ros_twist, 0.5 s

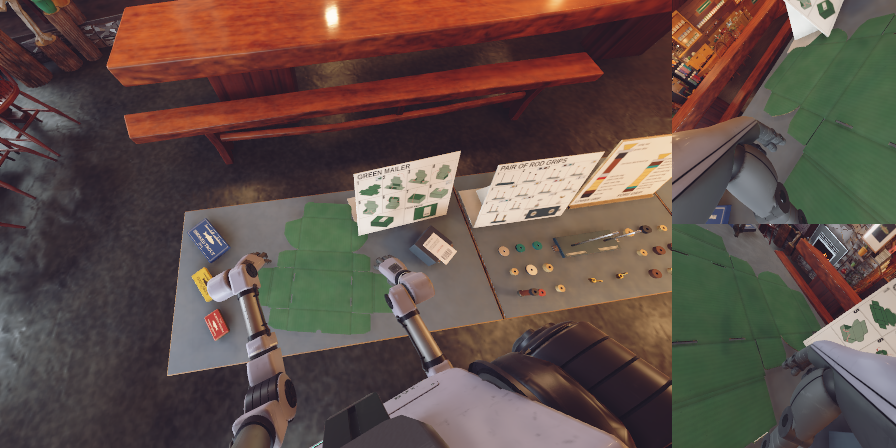R 242 -255 877, -14 -11 -98, 98 15 -16, 96, tips 15 -12 123, 26 105 124, 5 106 125, -16 106 122, -40 102 103. L 463 183 876, -5 17 -98, -69 71 16, 96, tips 15 12 123, 26 -105 124, 5 -106 125, -16 -106 122, -40 -102 103. Base. Head -25 68. Camera 211 -24 1750, 33 -16 -93, -42 -91 0

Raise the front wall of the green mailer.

right_twist: {linear: {x: -0.004, y: -0.004, z: -0.102}, angular: {x: 0.00, y: 0.01, z: -0.02}}
right_gripper: {position: 0.096}
right_thumb: {thumb_x: 0.000, thumb_y: 0.000, thumb_z: 0.000}
right_index: {index_x: 0.000, index_y: 0.000, index_z: 0.000}
right_middle: {middle_x: 0.000, middle_y: 0.000, middle_z: 0.000}
right_ring: {ring_x: 0.000, ring_y: 0.000, ring_z: 0.000}
right_little: {little_x: 0.000, little_y: 0.000, little_z: 0.000}
left_twist: {linear: {x: -0.005, y: -0.006, z: -0.102}, angular: {x: 0.00, y: 0.00, z: 0.00}}
left_gripper: {position: 0.096}
left_thumb: {thumb_x: 0.000, thumb_y: 0.000, thumb_z: 0.000}
left_index: {index_x: 0.000, index_y: 0.000, index_z: 0.000}
left_middle: {middle_x: 0.000, middle_y: 0.000, middle_z: 0.000}
left_ring: {ring_x: 0.000, ring_y: 0.000, ring_z: 0.000}
left_little: {little_x: 0.000, little_y: 0.000, little_z: 0.000}
cmd_vel: {linear: {x: 0.000, y: 0.000}, angular: {z: 0.000}}
head: {pan: 0.00, tilt: 0.00}
